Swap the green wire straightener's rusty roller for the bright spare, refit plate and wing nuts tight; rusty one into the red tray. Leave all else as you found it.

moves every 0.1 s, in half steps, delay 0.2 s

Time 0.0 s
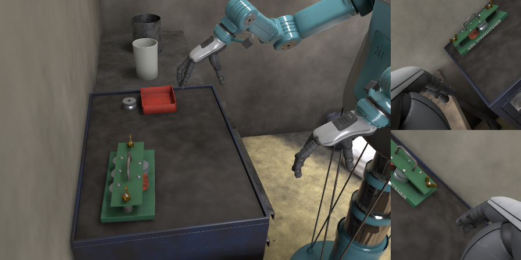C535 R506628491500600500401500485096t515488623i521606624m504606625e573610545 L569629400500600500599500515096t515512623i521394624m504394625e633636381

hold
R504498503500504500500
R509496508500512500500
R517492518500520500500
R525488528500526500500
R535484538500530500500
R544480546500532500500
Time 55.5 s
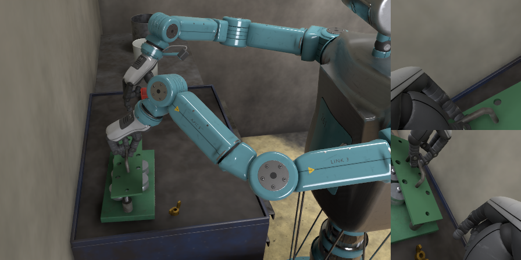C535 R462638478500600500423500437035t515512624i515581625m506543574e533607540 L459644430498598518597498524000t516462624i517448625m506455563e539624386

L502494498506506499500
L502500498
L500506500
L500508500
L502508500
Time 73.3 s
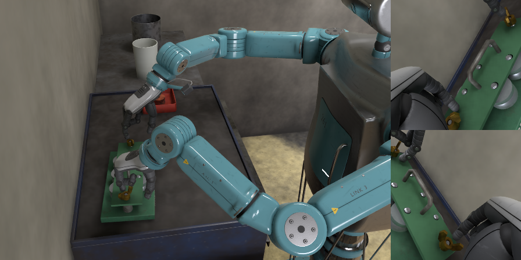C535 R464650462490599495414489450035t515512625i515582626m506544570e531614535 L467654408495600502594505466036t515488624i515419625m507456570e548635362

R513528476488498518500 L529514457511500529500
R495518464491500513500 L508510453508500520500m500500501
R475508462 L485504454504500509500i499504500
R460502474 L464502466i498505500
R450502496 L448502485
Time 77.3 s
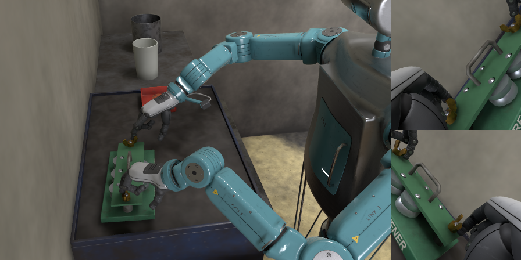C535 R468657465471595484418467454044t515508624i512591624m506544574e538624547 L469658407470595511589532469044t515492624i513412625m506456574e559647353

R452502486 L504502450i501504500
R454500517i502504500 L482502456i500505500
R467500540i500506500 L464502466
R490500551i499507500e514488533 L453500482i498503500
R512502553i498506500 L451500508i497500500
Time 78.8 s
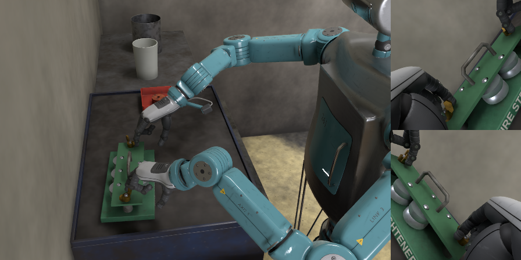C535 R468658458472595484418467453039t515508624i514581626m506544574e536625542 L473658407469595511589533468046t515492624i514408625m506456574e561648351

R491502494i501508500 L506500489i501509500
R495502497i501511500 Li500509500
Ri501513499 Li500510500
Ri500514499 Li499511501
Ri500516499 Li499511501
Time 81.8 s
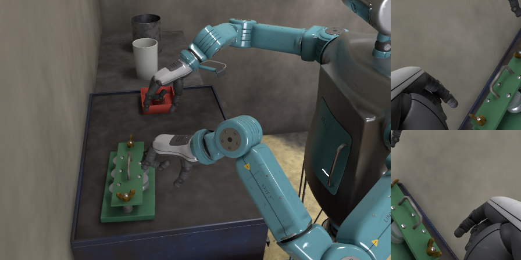C535 R477634466472595483418468452042t515508624i515586625m506544574e539613551 L483634399469595511589533468042t515492624i515415625m506456574e561638344

hold
hold
hold
hold
hold
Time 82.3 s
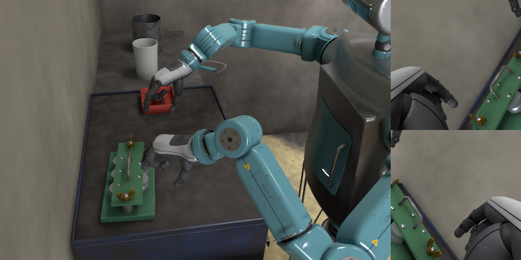C535 R477634466472595483418468452042t515508624i515586625m506544574e539613551 L483634399469595511589533468042t515492624i515415625m506456574e561638344

done
